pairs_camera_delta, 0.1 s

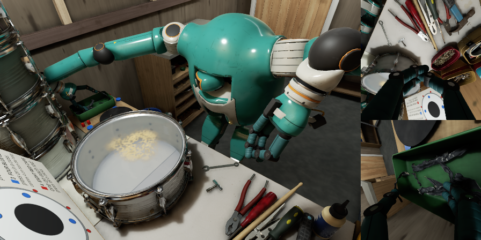R -488 -109 1072, 54 29 79, -52 85 5, 91, tips 0 -54 150, 12 54 150, -12 53 151. L 163 76 438, -33 77 55, 2 59 -81, 0, tips 0 -1 139, 12 7 141, -12 1 145. Base. Camera 1378, -7 -77 -64

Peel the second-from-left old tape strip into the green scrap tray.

R: position x=-1 y=+2 z=+2 rotation rx=-0.2 ry=-0.8 rz=-0.6 grip=+4 thumb thumb_x=+0 thumb_y=-3 thumb_z=-2 index index_x=+0 index_y=+3 index_z=-3 middle middle_x=+0 middle_y=+6 middle_z=-3 | L: position x=+0 y=+1 z=+0 thumb thumb_x=+0 thumb_y=+8 thumb_z=+3 index index_x=+0 index_y=-13 index_z=+7 middle middle_x=+0 middle_y=-7 middle_z=+3 | base forward=+0 left=+0 turn_left=+0.0
